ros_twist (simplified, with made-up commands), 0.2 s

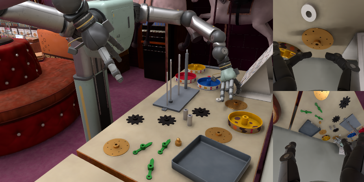R 363 -461 1165, 40 30 -87, -49 87 7, 126, tips 0 -76 145, 23 103 129, 0 74 147, -23 103 129. L 708 99 849, 45 -24 -86, 35 93 -8, 33, tips 0 27 129, 23 -102 129, 0 -24 130, -23 -102 129. Base. Camera 700 -1016 1385, -41 81 -43, 90 42 -6

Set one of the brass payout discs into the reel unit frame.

right_twist: {linear: {x: 0.000, y: 0.000, z: 0.000}, angular: {x: 0.00, y: 0.00, z: 0.00}}
right_gripper: {position: 0.126}
right_thumb: {thumb_x: 0.000, thumb_y: 0.000, thumb_z: 0.000}
right_index: {index_x: 0.000, index_y: 0.000, index_z: 0.000}
right_middle: {middle_x: 0.000, middle_y: 0.000, middle_z: 0.000}
right_ring: {ring_x: 0.000, ring_y: 0.000, ring_z: 0.000}
left_twist: {linear: {x: 0.001, y: 0.004, z: -0.013}, angular: {x: 0.00, y: 0.00, z: 0.00}}
left_gripper: {position: 0.034}
left_thumb: {thumb_x: 0.000, thumb_y: 0.000, thumb_z: 0.000}
left_index: {index_x: 0.000, index_y: 0.000, index_z: 0.000}
left_middle: {middle_x: 0.000, middle_y: 0.000, middle_z: 0.000}
left_ring: {ring_x: 0.000, ring_y: 0.000, ring_z: 0.000}
cmd_vel: {linear: {x: 0.000, y: 0.000}, angular: {z: 0.00}}
